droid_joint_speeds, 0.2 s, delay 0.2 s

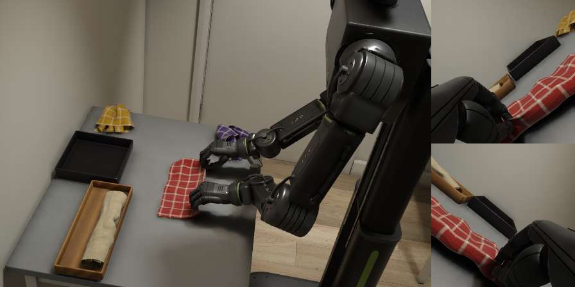R joints -18 13 -29 83 -92 -25 111, 377 -121 31, 47 7 -88, 88 0 47, 0, tips 13 37 102, 17 49 105, 4 49 105, -11 44 102, -24 46 92. L joints 17 20 -91 77 -54 -68 119, 377 36 33, 48 -6 -88, -88 -1 -48, 0, tips 13 -38 102, 17 -48 105, 3 -47 104, -11 -44 102, -23 -46 92. Torso joints 923. Base. Camera 286 1093 1111, 5 -78 -63, -98 -15 11

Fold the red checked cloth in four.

[0.00, 0.00, 0.00, 0.00, -0.02, 0.00, 0.01, 1.00, 0.002, 0.005, 0.001, 0.000, 0.000, 0.000, 0.000, 0.000, 0.000, 0.000, 0.000, 0.000, 0.000, 0.000, 0.000, -0.01, -0.01, 0.00, -0.02, -0.01, 0.00, 0.01, 1.00, 0.000, 0.000, 0.000, 0.000, 0.000, 0.000, 0.000, 0.000, 0.000, 0.000, 0.000, 0.000, 0.000, 0.000, 0.000, 0.000, 0.000, 0.000, 0.00]
